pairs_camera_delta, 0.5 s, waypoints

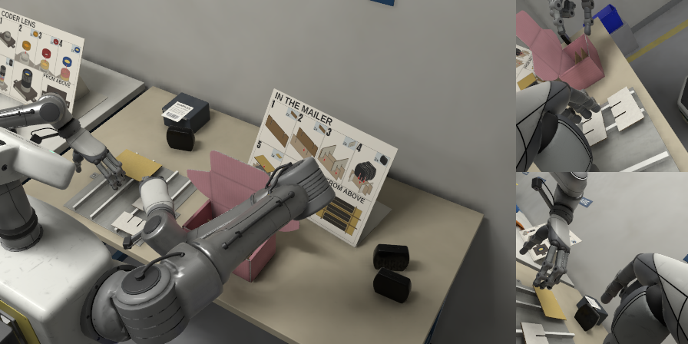R -265 68 1492, -6 15 99, -27 -95 13, 41, tips 12 11 134, 16 90 135, 7 47 80, -11 44 71. L -458 18 1655, 2 73 68, -91 -28 32, 104, tips 8 18 129, 25 -120 130, 7 -121 131, -11 -121 127. Base. Camera 1257, -1 -73 -68

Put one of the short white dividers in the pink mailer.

R: position x=+38 y=-11 z=-47 rotation rx=+13.8 ry=-15.2 rz=-12.4 grip=-1 thumb thumb_x=+0 thumb_y=+0 thumb_z=+0 index index_x=+0 index_y=+1 index_z=+0 middle middle_x=+0 middle_y=+0 middle_z=+0 ring ring_x=+0 ring_y=+0 ring_z=+0 | L: position x=+99 y=+105 z=-24 rotation rx=-0.4 ry=+4.7 rz=+2.5 thumb thumb_x=+0 thumb_y=+1 thumb_z=+0 index index_x=+0 index_y=+1 index_z=+0 middle middle_x=+0 middle_y=+0 middle_z=+0 ring ring_x=+0 ring_y=+0 ring_z=+1 | base forward=+0 left=+0 turn_left=+0.0
